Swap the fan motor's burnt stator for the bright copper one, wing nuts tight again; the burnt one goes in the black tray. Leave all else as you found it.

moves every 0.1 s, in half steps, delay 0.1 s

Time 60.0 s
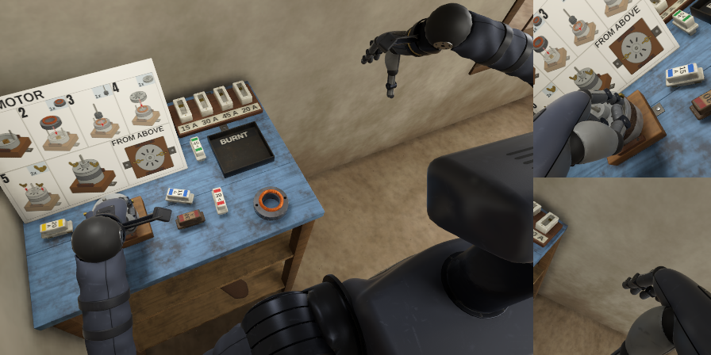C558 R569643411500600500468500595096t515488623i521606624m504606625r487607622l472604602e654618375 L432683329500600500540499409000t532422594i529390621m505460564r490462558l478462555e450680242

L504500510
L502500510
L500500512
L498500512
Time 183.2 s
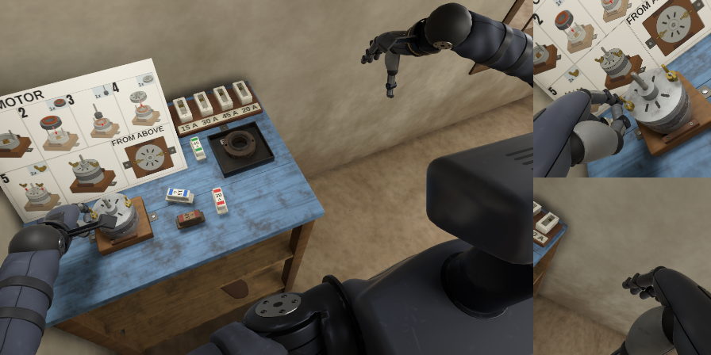C558 R569643411500600500468500595096t515488623i521606624m504606625r487607622l472604602e654618375 L409684325500600500541499409000t532422595i527390622m505459564r490463559l478463555e439609231

L516498508i504494497
L516498508
Li505496498
L510498506i506496498
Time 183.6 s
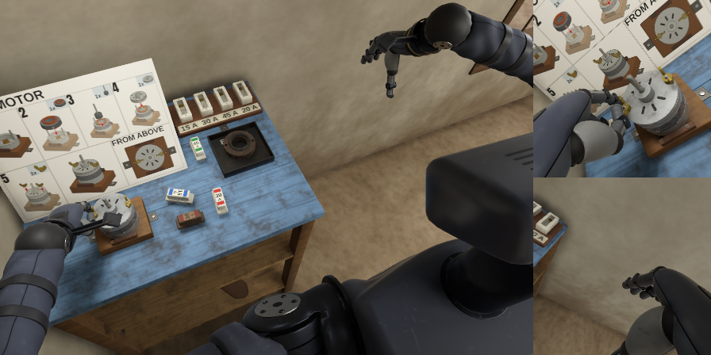C558 R569643411500600500468500595096t515488623i521606624m504606625r487607622l472604602e654618375 L410684326500600499542499409000t532422595i526389621m505459564r490463559l478463555e439609231

Li506497498
Li507497498
L504492504i507497499
L498482500i508498499
L496460498i508498499
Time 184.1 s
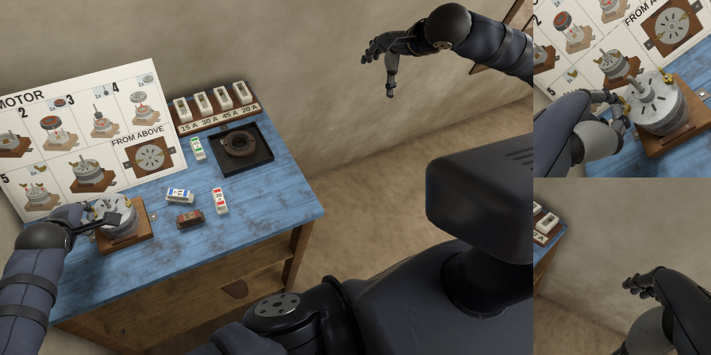C558 R569643411500600500468500595096t515488623i521606624m504606625r487607622l472604602e654618375 L410683326500600499542499409000t532422595i528388621m505459564r490463559l478463555e439609231

L500434498
L508424484i500501501
L520428462i496503501
L528442442i495503501
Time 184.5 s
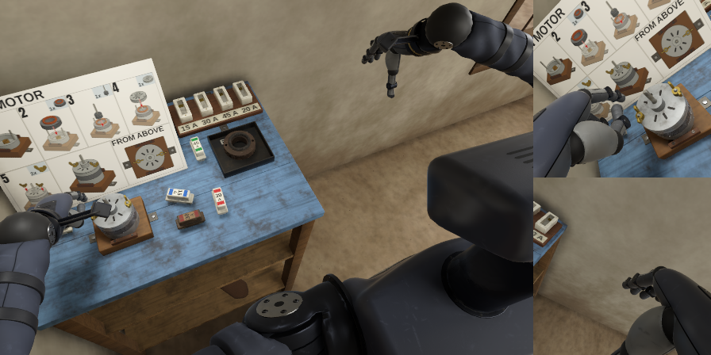C558 R569643411500600500468500595096t515488623i521606624m504606625r487607622l472604602e654618375 L411670324500600500541500409000t532422595i533387620m505459564r490463559l478463555e442605228

L532456434
R500500500 L528470444
L520480460
R500500500 L512490478
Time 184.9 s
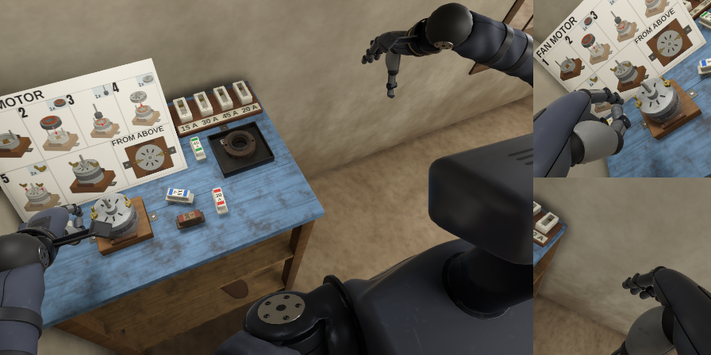C558 R569643411500600500468500595096t515488623i521606624m504606625r487607622l472604602e654618375 L417661311500600500541500409000t532422595i529390621m505459564r490463559l478463555e453597217

R500500500
hold
hold
L512508518
L526518538
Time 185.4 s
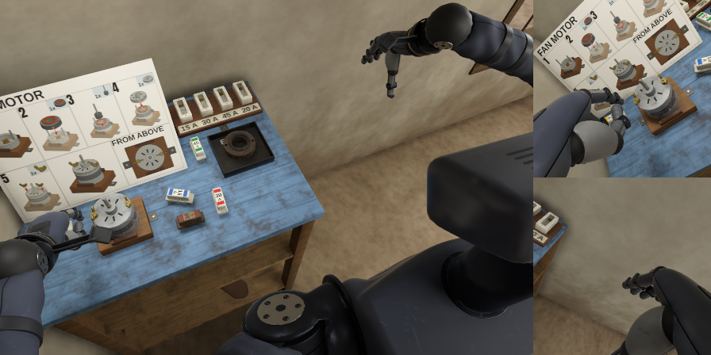C558 R569643411500600500468500595096t515488623i521606624m504606625r487607622l472604602e654618375 L418660310500600500541500409000t532422595i529390621m505459564r490463559l478463555e455597215

L542528562
L552536576
L554544578
L548550570
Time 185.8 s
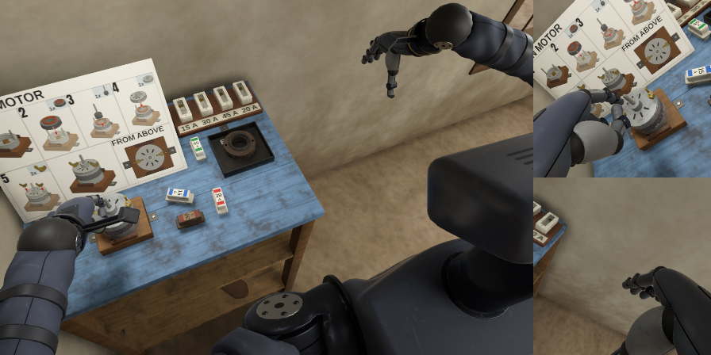C558 R569643411500600500468500595096t515488623i521606624m504606625r487607622l472604602e654618375 L426666321500600499541499409000t532422595i529390621m505459564r490463559l478463555e448597223

L530560544
L512566518
L504556502
L502538498
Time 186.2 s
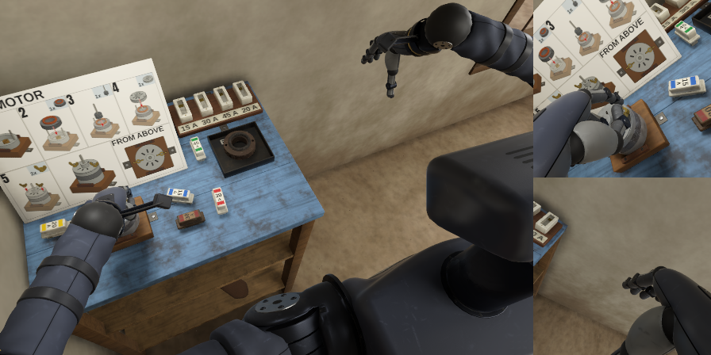C558 R569643411500600500468500595096t515488623i521606624m504606625r487607622l472604602e654618375 L433679332500600500541499409000t532422595i529390621m505459564r490463559l478463555e439606233

L500518500
L500506500
hold
hold
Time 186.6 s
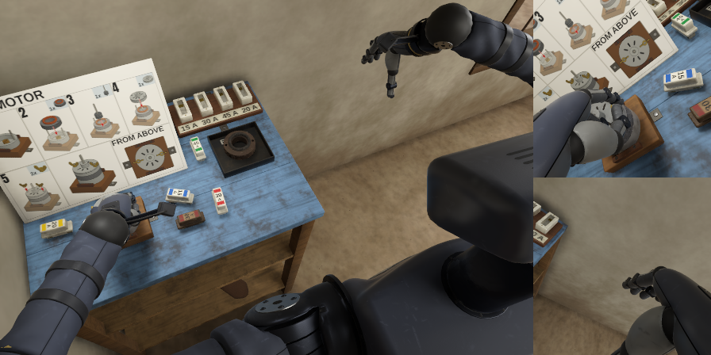C558 R569643411500600500468500595096t515488623i521606624m504606625r487607622l472604602e654618375 L433684332500600500541500409000t532422595i529390621m505459564r490463559l478463555e438608234

L500498498
L500498496
L500498492
L498498488
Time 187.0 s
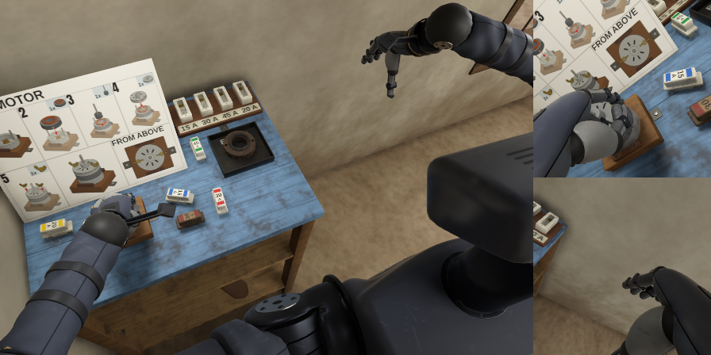C558 R569643411500600500468500595096t515488623i521606624m504606625r487607622l472604602e654618375 L433684331500600500541500409000t532422595i529390621m505459564r490463559l478463555e438607234

L496498488
L494500490
L492500490
L490500492
